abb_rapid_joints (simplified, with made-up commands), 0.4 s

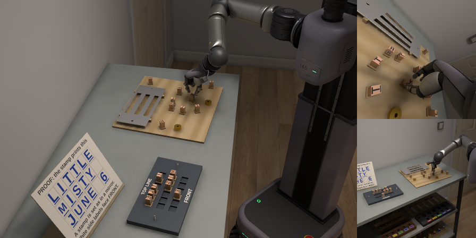R joints 93 87 69 135 -133 -99 126, 353 -336 53, 0 0 -100, 23 -97 0, 10, tips 13 23 104, 13 56 105, 6 36 62, -8 34 56. Torso joints 796. Base. Camera 1253 651 935, -51 -61 -61, -77 64 0
MoveAbsJ [93.0,87.5,69.0,134.6,-132.6,-99.3,126.1], v10, fine, tool0;
g_MoveTo 10.4;
Set_thumb [12.7,23.2,104.0];
Set_index [12.7,56.0,105.3];
Set_middle [5.5,36.4,62.2];
Set_ring [-8.1,34.1,55.6];
Set_torso [795.9];
Set_base [0.0,0.0,0.0];

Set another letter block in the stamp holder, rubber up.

MoveAbsJ [91.6,86.4,67.2,133.6,-134.4,-97.4,127.9], v40, fine, tool0;
g_MoveTo 11.1;
Set_thumb [12.9,23.7,104.0];
Set_index [12.5,55.5,105.3];
Set_ring [-8.3,34.3,55.6];
Set_base [0.2,0.1,0.0];
